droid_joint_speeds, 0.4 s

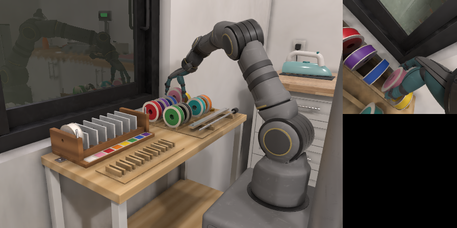R joints 7 29 -36 80 48 52 -57, 543 -234 64, 0 -1 -100, 100 -1 0, 70, tips 13 -1 105, 17 82 106, 3 81 105. Torso joints 424. Base. Camera -76 667 322, 55 -78 -30, -81 -58 2

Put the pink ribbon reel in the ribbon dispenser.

[-0.47, -0.47, -0.05, 0.30, -0.36, -0.19, 0.40, 0.32, 0.000, 0.000, 0.000, 0.000, 0.000, 0.000, 0.000, 0.000, 0.000, 0.000, 0.000, 0.000, 0.000]
